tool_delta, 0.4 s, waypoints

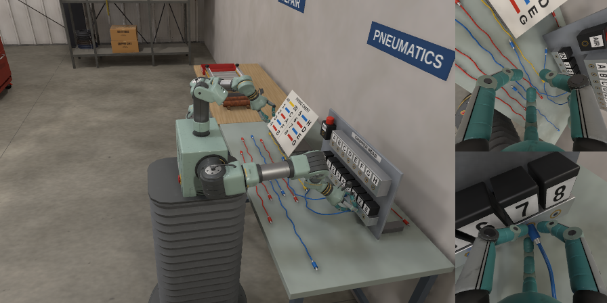R 612 1021 1205, 84 53 -12, -44 53 -72, 19, tips 0 -14 143, 17 10 146, -19 6 145. L 251 799 1666, 60 79 10, 79 -61 10, 31, tips 0 24 146, 20 -12 147, -20 -11 146. Base. Camera 1112, 2 52 85, 100 -4 0

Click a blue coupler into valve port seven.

R495496479500500500518t500481506i504502500m498507501 L424494530507477541499t500499500i500500500m500500501 B500500500
